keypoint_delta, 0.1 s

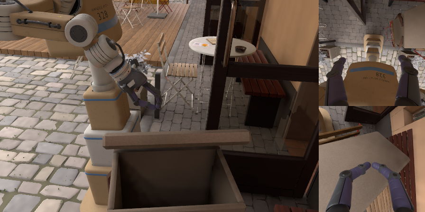R -4 403 705, 61 78 16, 78 -54 -32, 1, tips 0 -11 146, 0 7 147. L -22 28 1213, 8 100 2, -6 3 -100, 126, tips 0 75 146, 0 -74 147. Camera 1512, 1 50 87, 100 -2 0

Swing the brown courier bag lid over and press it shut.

R500503491497501503504496500t500498500i500500499 L500500500501500500500500500
